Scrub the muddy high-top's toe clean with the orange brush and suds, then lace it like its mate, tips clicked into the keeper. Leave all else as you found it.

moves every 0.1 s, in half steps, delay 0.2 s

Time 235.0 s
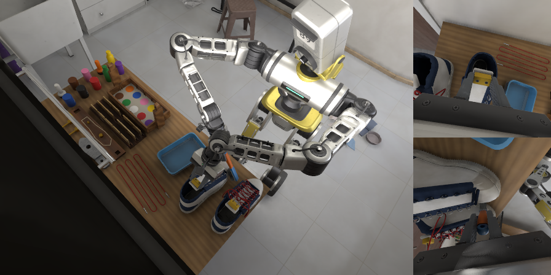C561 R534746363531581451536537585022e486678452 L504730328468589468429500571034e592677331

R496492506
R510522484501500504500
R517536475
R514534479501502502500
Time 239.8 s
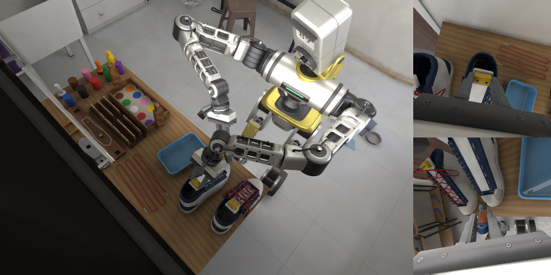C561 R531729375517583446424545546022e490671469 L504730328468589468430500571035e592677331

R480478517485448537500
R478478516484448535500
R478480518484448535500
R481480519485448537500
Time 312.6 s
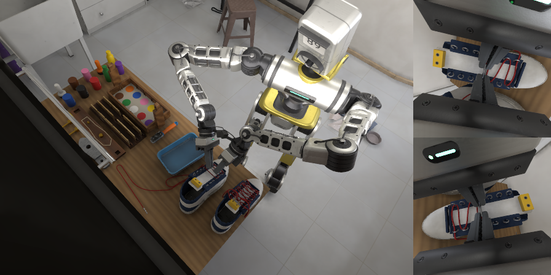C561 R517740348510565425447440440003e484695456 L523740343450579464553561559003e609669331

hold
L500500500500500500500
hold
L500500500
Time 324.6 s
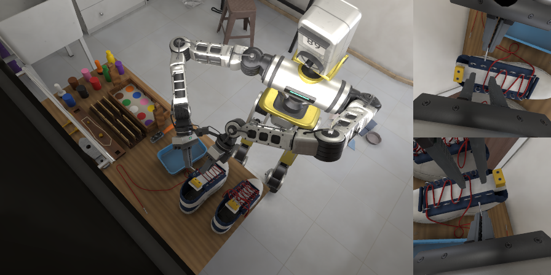C561 R497739348514563424446440441003e485693461 L511733341454579459553561560028e601668339

R513500489 L494510494
R518500485 L494512494
R522498482e496502480 L494514494
R520498483e495496478 L494512494
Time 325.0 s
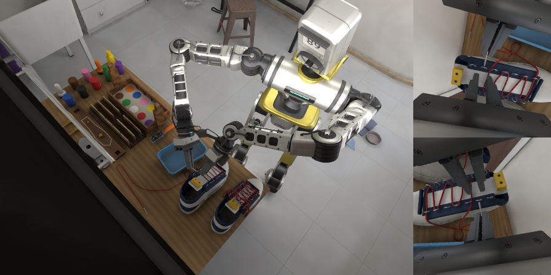C561 R499739346514562423447439441003e485694460 L510735340455580459553560559015e600670339

R511498490e497498491 L494506496
L497502499
R502502499
L500500500500500500485
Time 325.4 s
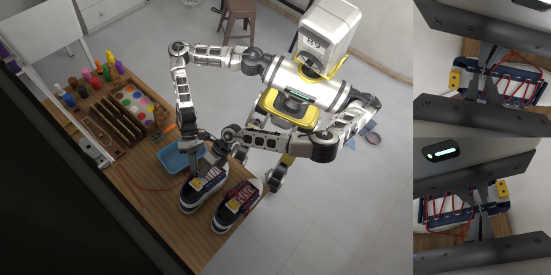C561 R502738343514562423447439441003e484694456 L509738339455580459553560559015e599672339

hold
hold
hold
hold
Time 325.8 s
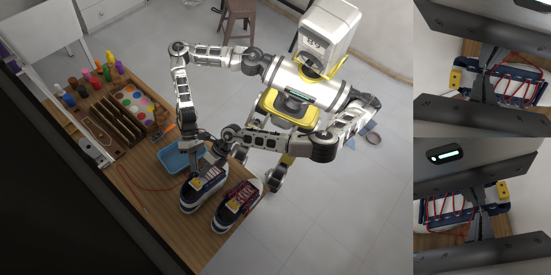C561 R502738343514562423447439441003e484694456 L509737339455580459553560559003e599672340

hold
hold
hold
R501502497500500500510
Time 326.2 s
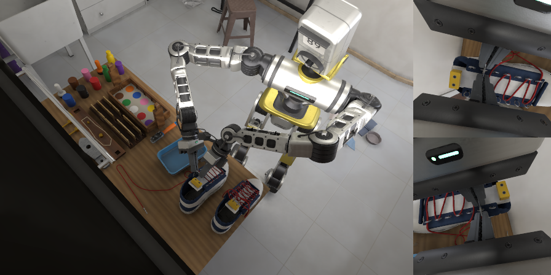C561 R502738343514562423447439441003e484694456 L509738339455580459553560559003e599672340

hold
hold
R499502498
R500500500 L502500499
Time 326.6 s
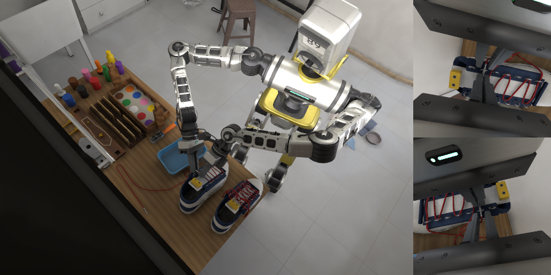C561 R503738343514563423447439441013e484694456 L509738339455580459553560559003e599672340

R503492508 L511500490
R507480515 L520500479e520488483
R515472512501502502500 L526498477e523486480
R524472503 L525498479e523490480
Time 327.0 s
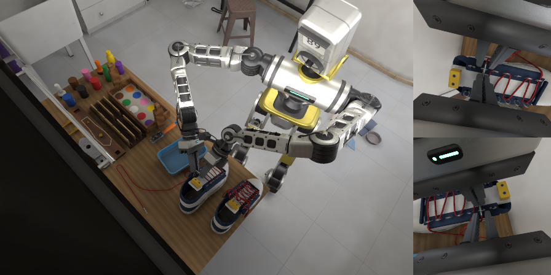C561 R503737345514563423447439441013e484693458 L510738337455580459553560559003e601671338

R525482494503502503500 L518498485e516492486
R523494486503502503500 L511496494
R520500483503504503500 L507490502503502501500
R516502484 L508484510503504503500
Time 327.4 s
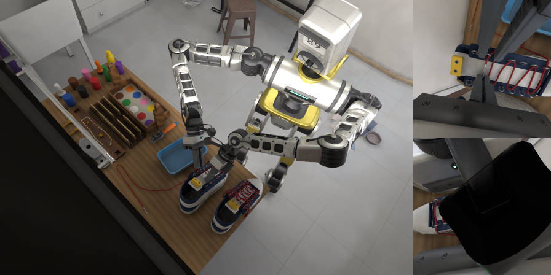C561 R507733345512564424447439441013e484692457 L515737334455579459553560559003e604670335

R510502486501502502500 L510482511503504503500
R505504490 L508482512503504503500
hold
L501496502
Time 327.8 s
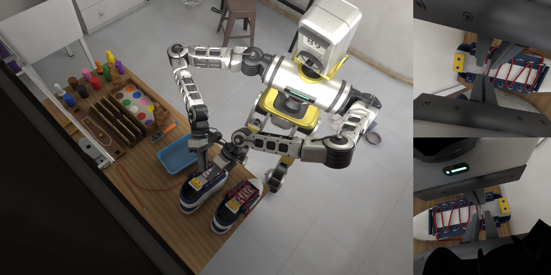C561 R511733342510565425447439441013e483694452 L516734335453579461553560559003e607667333

hold
hold
R500500500500500500487
hold
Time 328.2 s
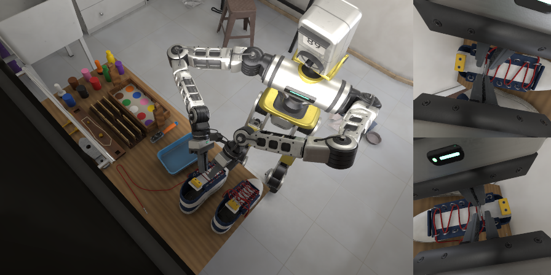C561 R511733341509565425447439441013e483694451 L517733336452579463554560559003e608667333

hold
hold
L500502500500500500525
hold
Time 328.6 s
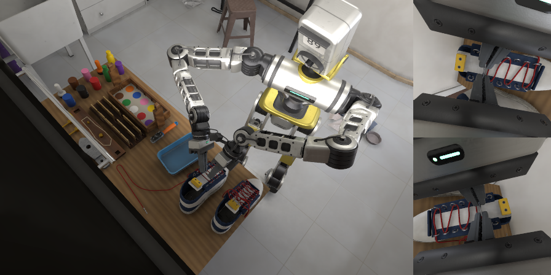C561 R511733341509565425447439441003e483694451 L517733336452579463554560559003e608667333

L500500500
hold
L503498497501502502500
L516492480507506508500
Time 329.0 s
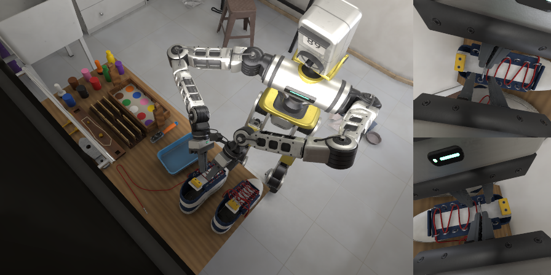C561 R511733341509565425447439441003e483694451 L517733336452579463554560559028e608667332

R499500498503500501500 L527486461513512515500
R496500487509508510500 L522488451520522521500
R487498475516518518500 L507494451523526524500
R482498470520524521500 L500498468516516518500
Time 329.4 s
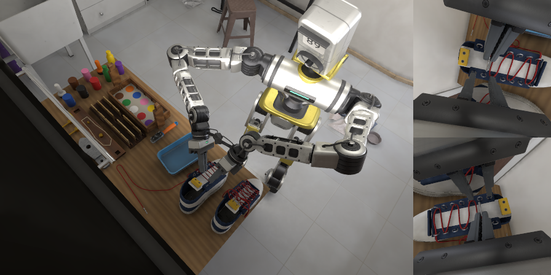C561 R511733341509566425447439440003e483694451 L520731332446578469553560560028e615667327

R483496474517522520500
R489496487511514513500
hold
L499500498
